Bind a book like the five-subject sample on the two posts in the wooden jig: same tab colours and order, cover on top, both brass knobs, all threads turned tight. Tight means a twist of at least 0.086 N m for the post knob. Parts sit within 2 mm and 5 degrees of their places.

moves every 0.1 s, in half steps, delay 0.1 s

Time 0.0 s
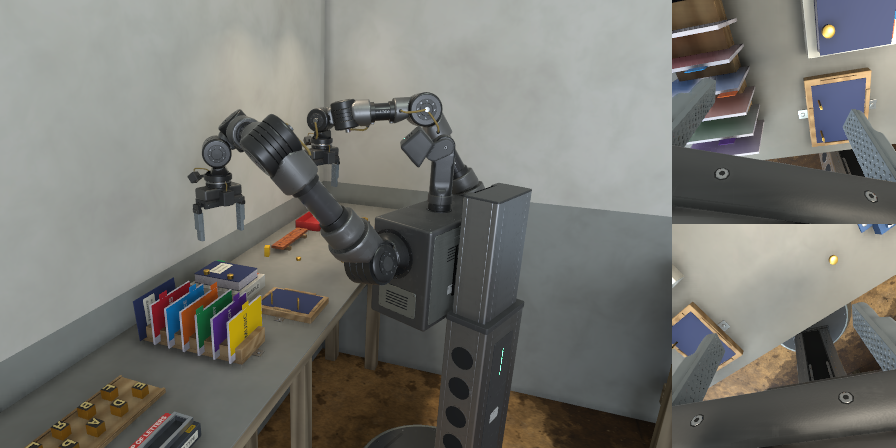C518 R486598638500600500568500573110e562534634 L423610561500600500568500573110e464543512

hold
R500498500 L500498500
R500492500e500492500 L500492500e500492500
R500484500e500484500 L500484500e500484500
R503474501e501474502 L501474502e500474500
R503468501e501466502 L503468501e500468500
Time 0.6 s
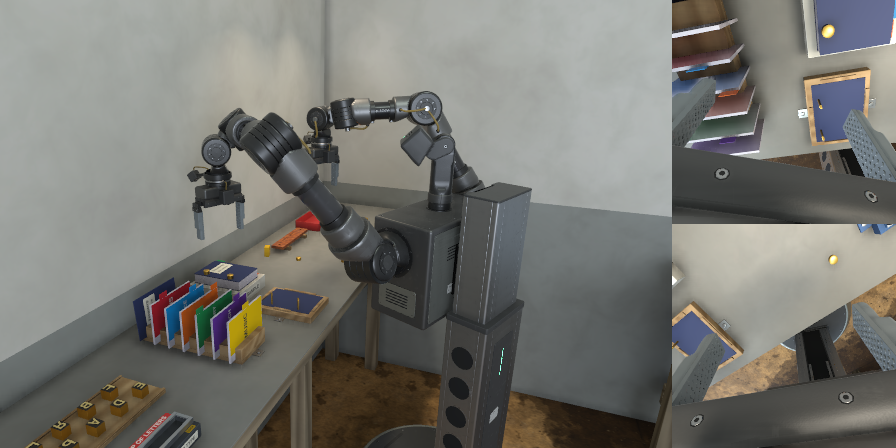C518 R486596638500600500568500573110e562532634 L423608561500600500568500573110e464540512

R500460500e500458500 L502458499e500460500
R500454500e499454498 L500452500e500454500
R500446500e499452498 L500446500e503450503
R500440500e501452497 L500442500e504448505
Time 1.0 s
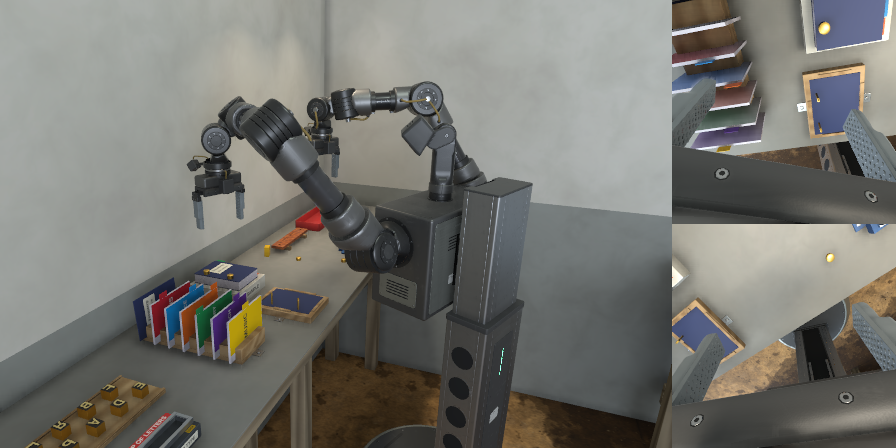C518 R486589638500600500569500573110e562525634 L423601561500600500568500573110e464534512

R500448500e501454497 L500448500e503452503
R500454500e500454500 L500452500e501454502
R502456499e500454500 L500454500e500454500
R500452500e500454500 L500452500e500452500
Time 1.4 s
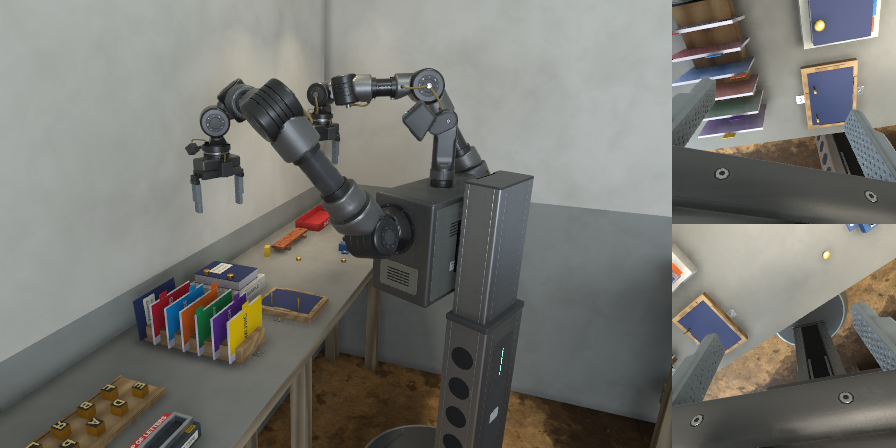C518 R486577638500600500569500573110e562514633 L423589561500600500568500573110e465522513

R500454500e500454500 L502456499e499454498
R501454502e500454500 L503454501e500454500
R503456501e500454500 L501456502e499456498
R500452500e500454500 L500452500e501454502
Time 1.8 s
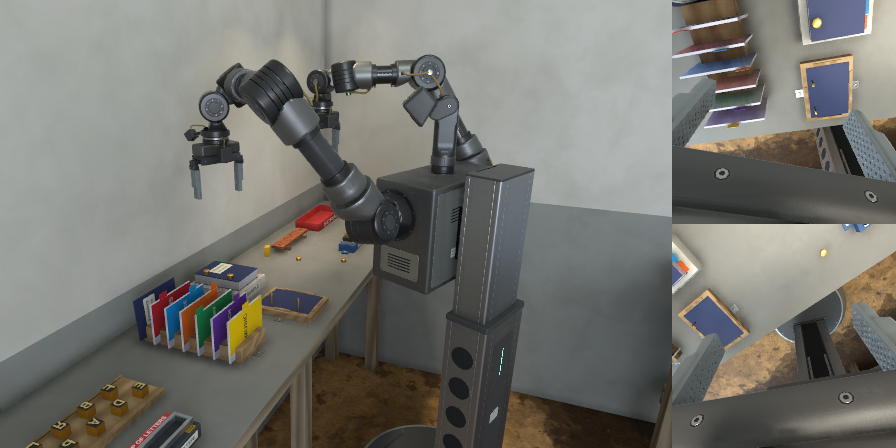C518 R486568638500600500568500573110e562505633 L424580561500600500568500573110e465513513

R500454500e500454500 L500456500e500456500
R500456500e500456500 L500456500e500454500
R502458499e501454502 L500456500e499456498
R502454499e500454500 L500452500e500454500
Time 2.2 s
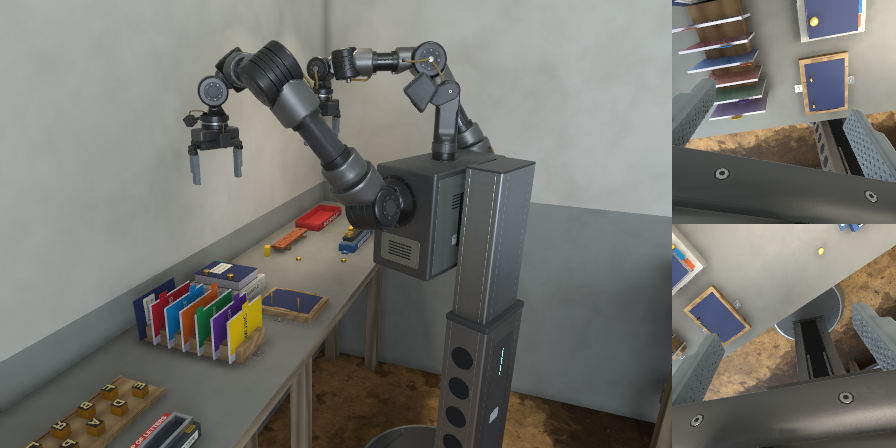C518 R486559638500600500569500573110e562496633 L423572561500600500568500573110e465504513

R500452500e500454500 L500452500e500454500
R500454500e500454500 L502456499e500454500
R500454500e500454500 L502454499e500454500
R500454500e500454500 L500454500e500454500
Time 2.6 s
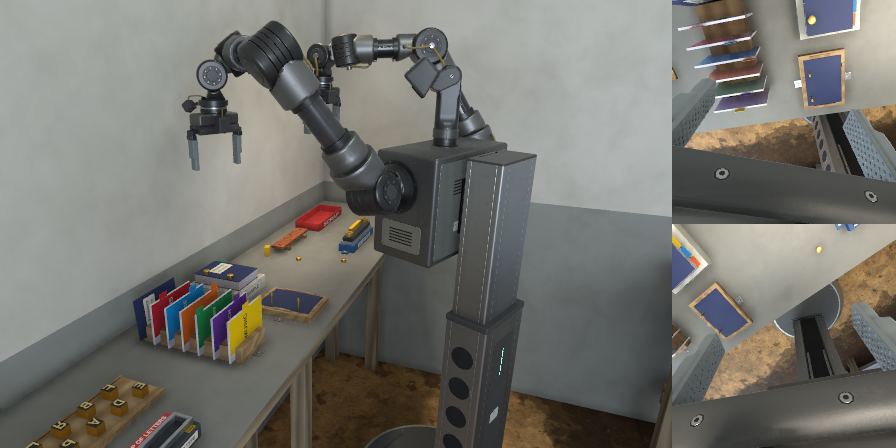C518 R486551638500600500568500573110e562487633 L423563561500600500568500573110e465495513

R500456500e498454501 L501454502e498456501
R501456502e500454500 L501454502e500454500
R501454502e500454500 L500454500e500454500
R501452502e500454500 L500452500e502454499
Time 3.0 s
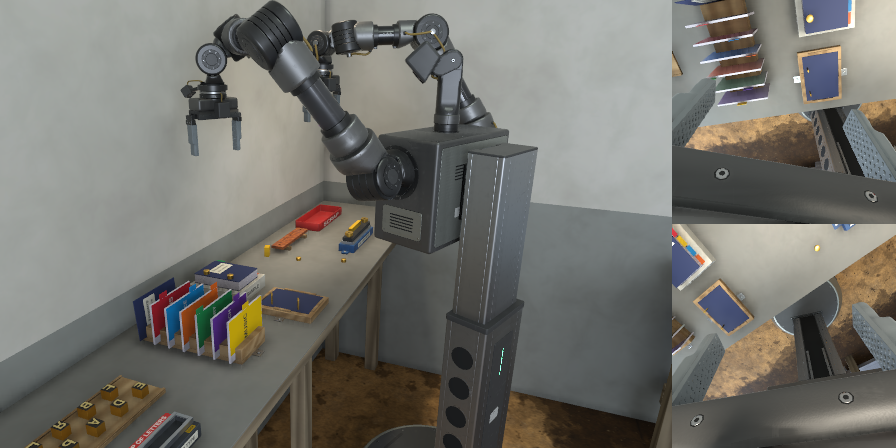C518 R486542638500600500568500573110e562478633 L423553561500600500568500573110e465486513

R502452499e500454500 L502452499e500454500
R502454499e500454500 L502454499e500454500
R502456499e500456500 L500458500e499456498
R500456500e500456500 L500456500e500456500
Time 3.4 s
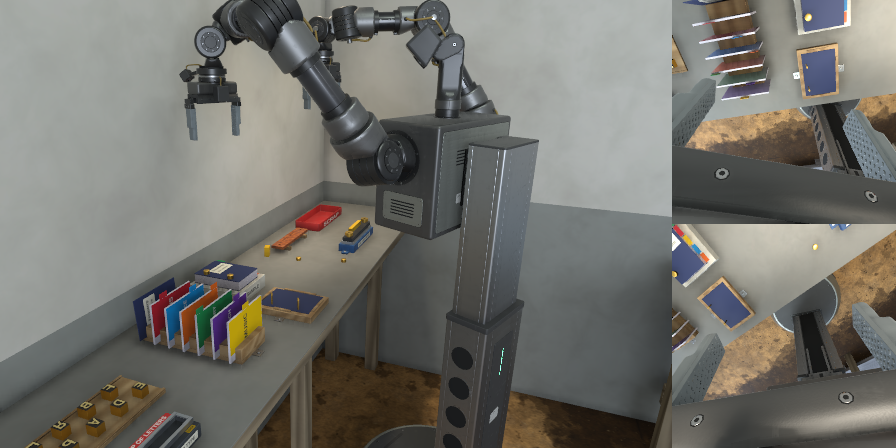C518 R486532638500600500568500573110e562469633 L423544561500600500568500573110e465477513

R500456500e500456500 L500456500e500456500
R501456502e500456500 L501456502e500456500
R500456500e500456500 L501456502e500456500
R500456500e500454500 L500454500e500456500
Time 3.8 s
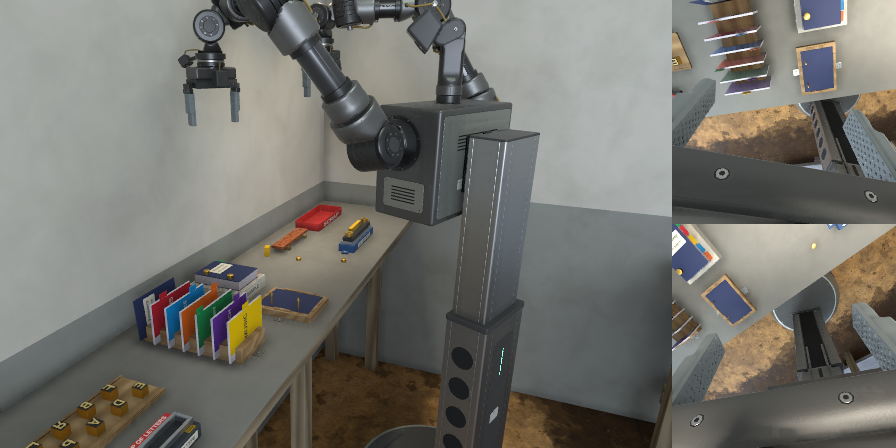C518 R486524638500600500568500573110e562461633 L423536561500600500568500573110e465468513

R500458500e499456503 L502458499e497456499
R502464499e500454504 L500464500e496460495
R500472500e498462505 L500472500e493466494
R501482502e499474503 L500482500e496478495
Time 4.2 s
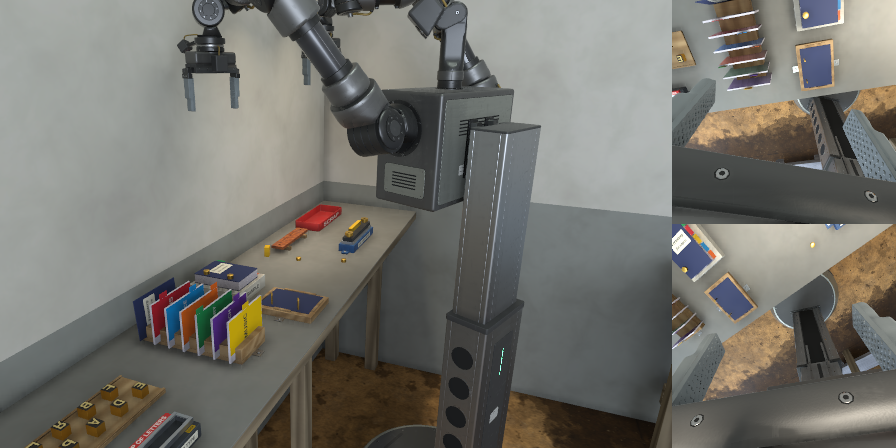C518 R486516638500600500568500573110e562452634 L423528561500600500569500573110e464460512

R500488500 L500490500
hold
hold
R501498502
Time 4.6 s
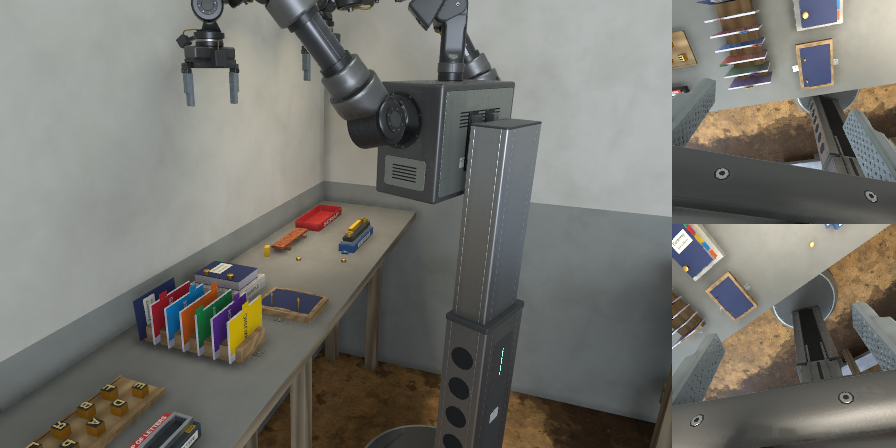C518 R486514638500600500568500573110e562451634 L423527561500600500569500573110e464459512

hold
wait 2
B500500503
B500500508
B500500514
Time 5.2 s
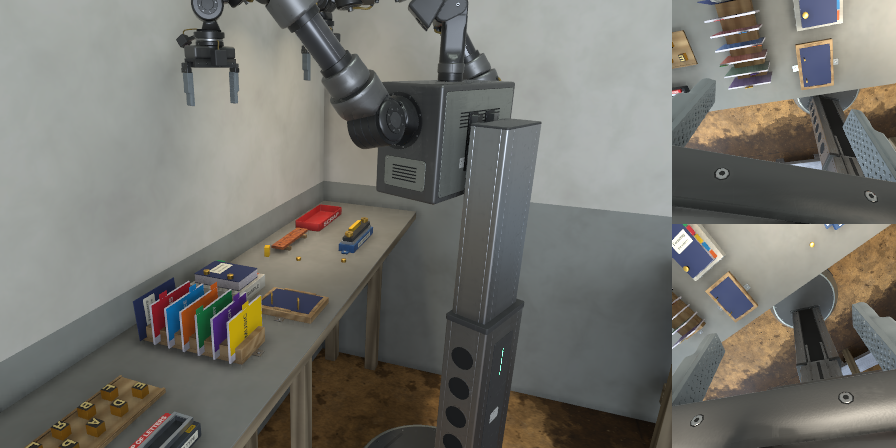C518 R486514637500600500568500573110e561451634 L423527560500600500568500573110e465459511

L502498499 B500500520
R500500496 L501498497 B500500525
B500500531
B500500536
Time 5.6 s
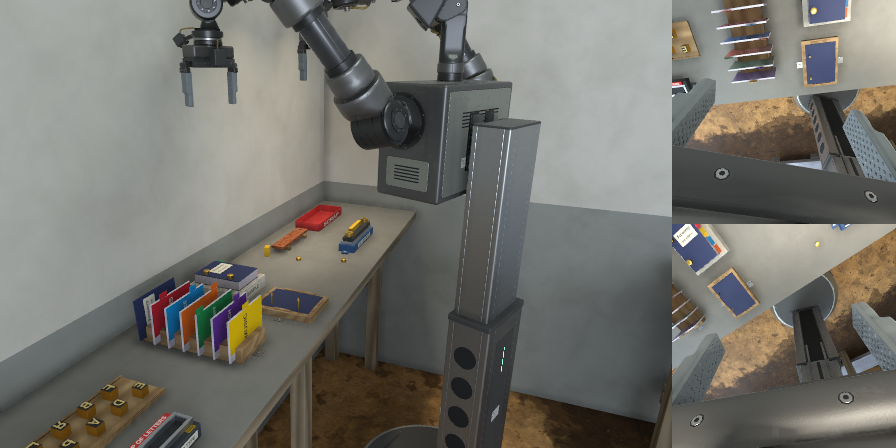C518 R482514632500600500564500577110e557451633 L424526551500600500564500577110e469459504

L501500497 B500500541
B500500546
B500500551
B500500554
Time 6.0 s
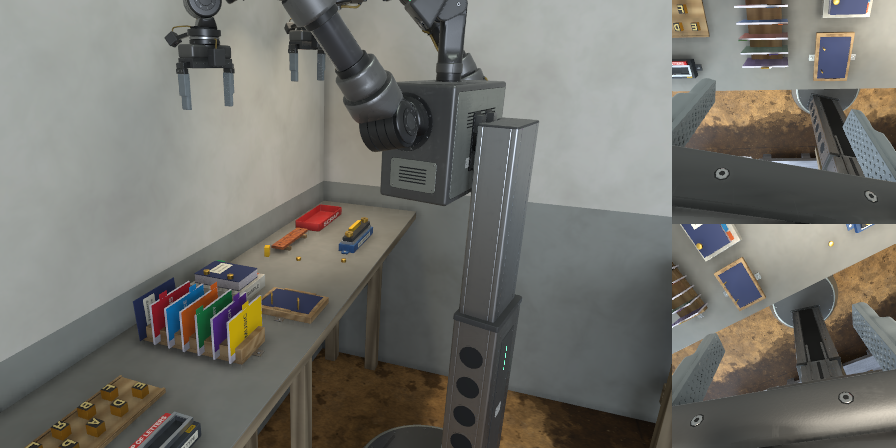C518 R475515619500600500554500584110e549451629 L428526532500600500554500584110e478459490

R499498498 B500500558
B500500563
B500500568
R502500499 B500500572
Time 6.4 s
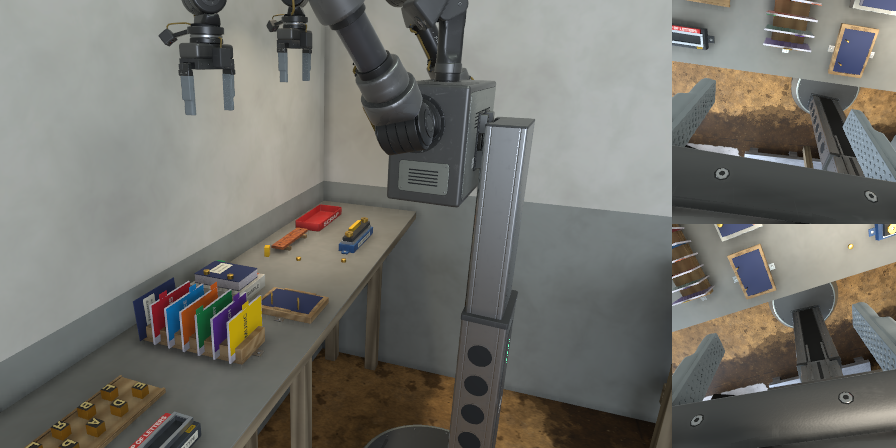C518 R467514601500600500538500592110e538451623 L436526507500600500538500592110e494459473

B500500574
B500500577
L504498498 B500500579
B500500583
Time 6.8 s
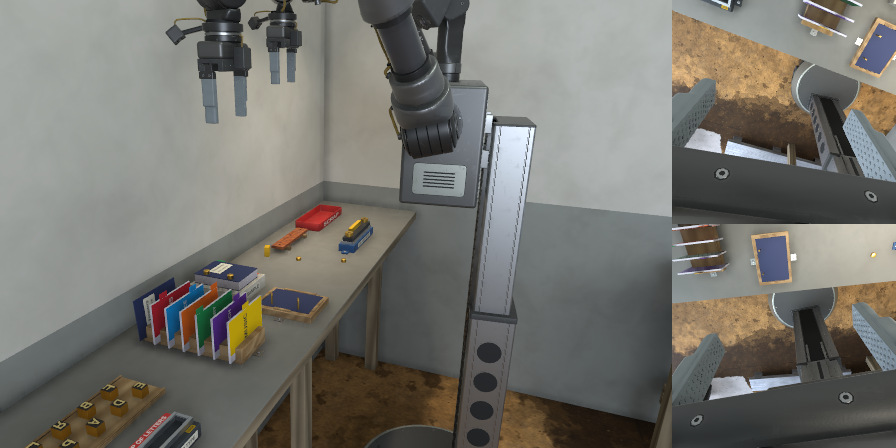C518 R463514576500600500517500599110e527451613 L453526477500600500517500599110e517459457

B500500585
L502500499 B500500586
B500500587
B500500589
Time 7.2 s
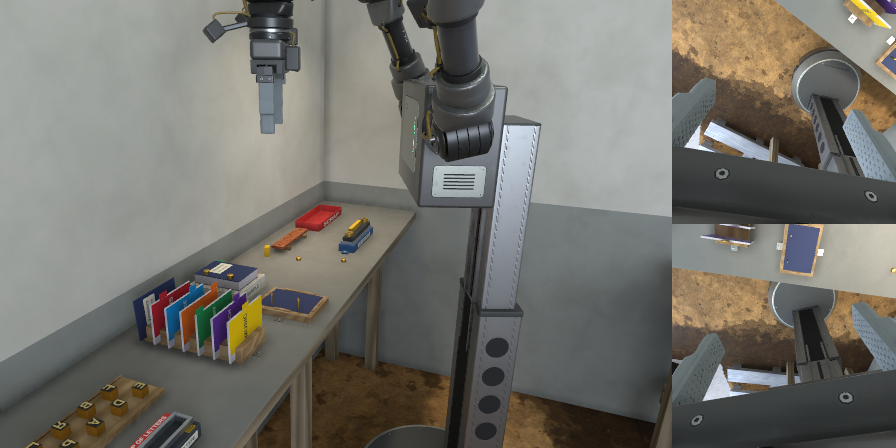C518 R465514548500600500492500600110e518451599 L480526450500600500492500600110e547459446

B500500590
B500500590
B500500590
B500500590
